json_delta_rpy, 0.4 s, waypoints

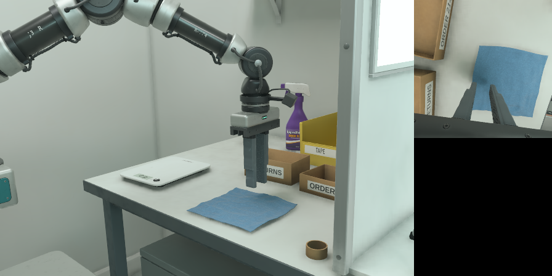R 536 -369 50, 0 0 -100, -100 -5 0, 30. Camera -204 -970 379, 68 70 -23, 71 -70 -4

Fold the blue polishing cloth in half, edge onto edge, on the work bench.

{"arm": {"position": {"x": 6.6, "y": 1.0, "z": -38.5}, "rotation": {"roll": 0.0, "pitch": -0.1, "yaw": 0.0}}}
